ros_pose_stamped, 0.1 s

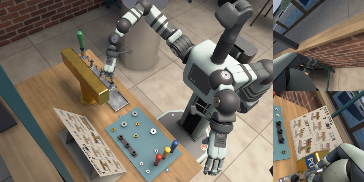R 470 -308 306, 0 0 -100, 81 59 0, 1, tips 13 27 105, 14 44 106, 5 38 52, -9 36 47. L 498 301 542, 1 0 -100, -66 -75 -1, 81, tips 13 10 103, 18 -89 104, 3 -89 105, -11 -90 102. Base. Camera 862 337 1237, -39 -43 -81, -80 60 7
right_pose: {position: {x: 0.4696, y: -0.3076, z: 0.3064}, orientation: {x: -0.453, y: -0.892, z: 0.002, w: 0.001}}
right_gripper: {position: 0.0012}
right_thumb: {thumb_x: 0.0129, thumb_y: 0.0271, thumb_z: 0.1047}
right_index: {index_x: 0.0138, index_y: 0.0439, index_z: 0.1057}
right_middle: {middle_x: 0.0054, middle_y: 0.0380, middle_z: 0.0522}
right_ring: {ring_x: -0.0091, ring_y: 0.0361, ring_z: 0.0467}
left_pose: {position: {x: 0.4981, y: 0.3013, z: 0.5424}, orientation: {x: -0.935, y: 0.353, z: -0.004, w: 0.002}}
left_gripper: {position: 0.0806}
left_thumb: {thumb_x: 0.0126, thumb_y: 0.0103, thumb_z: 0.1033}
left_index: {index_x: 0.0177, index_y: -0.0890, index_z: 0.1043}
left_middle: {middle_x: 0.0034, middle_y: -0.0895, middle_z: 0.1053}
left_ring: {ring_x: -0.0106, ring_y: -0.0901, ring_z: 0.1021}
base: {forward: 0.0000, left: 0.0000, turn_left: 0.000}

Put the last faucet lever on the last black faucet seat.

right_pose: {position: {x: 0.4698, y: -0.3076, z: 0.3049}, orientation: {x: -0.453, y: -0.892, z: 0.002, w: 0.001}}
right_gripper: {position: 0.0000}
right_thumb: {thumb_x: 0.0146, thumb_y: 0.0385, thumb_z: 0.1009}
right_index: {index_x: 0.0151, index_y: 0.0354, index_z: 0.1026}
right_middle: {middle_x: 0.0054, middle_y: 0.0380, middle_z: 0.0521}
right_ring: {ring_x: -0.0091, ring_y: 0.0366, ring_z: 0.0467}
left_pose: {position: {x: 0.4981, y: 0.3011, z: 0.5424}, orientation: {x: -0.935, y: 0.353, z: -0.004, w: 0.001}}
base: {forward: 0.0001, left: -0.0001, turn_left: 0.000}
